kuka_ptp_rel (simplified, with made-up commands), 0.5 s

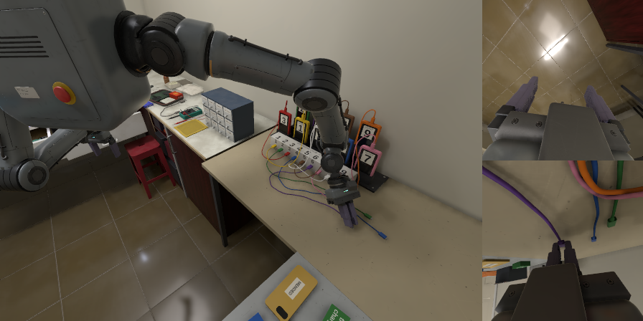R joints 11 77 -66 64 -65 -20 52, 51 -746 34, -57 -35 -74, 49 -87 4, 11. L joints -31 -2 8 129 15 -98 -22, 247 305 85, 0 0 -100, 0 -100 0, 94. Torso joints 487. Base. Camera -455 -503 672, 76 18 -62, 19 -98 -5

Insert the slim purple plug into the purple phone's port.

R: PTP_REL {A1 -3.03, A2 15.25, A3 2.14, A4 28.48, A5 7.44, A6 3.92, A7 25.96}
R: GRIP(0.1)
L: PTP_REL {A1 -0.03, A2 -0.02, A3 0.07, A4 0.03, A5 0.01, A6 -0.01, A7 -0.08}
